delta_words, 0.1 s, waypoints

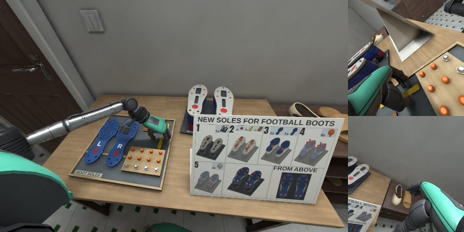R 463 4 208, 0 100 0, 34 0 94, 96, tips 15 -12 123, 21 106 124, 4 106 125, -13 107 122, -28 104 102. L -86 519 363, -2 100 0, -99 -2 14, 24, tips 15 -28 124, 24 -66 125, 6 -66 125, -10 -40 66, -21 -39 60. Base. Head 20 39. Camera 555, -3 70 71, 100 4 0

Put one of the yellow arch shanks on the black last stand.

R up 1 tipaway 0 L right 1 down 8 away 1 cw 1 open 1t500501500i500500500m500500500r500500500l500500500 B500500500 E499499
